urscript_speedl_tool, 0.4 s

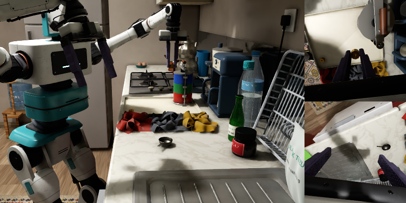R -162 176 820, 32 93 -19, 50 0 87, 128. L 97 224 1364, -1 100 0, 100 1 6, 23. Base. Camera 446, 0 29 96, 100 0 0

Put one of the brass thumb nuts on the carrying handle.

speedl(in_tool([0.000, 0.000, 0.000, 0.00, 0.00, 0.00]), a=5) # right
rq_move(0) # right
speedl(in_tool([0.021, 0.128, -0.021, 0.00, 0.00, 0.00]), a=5) # left
rq_move(255) # left
set_base([0.000, 0.000, 0.000])
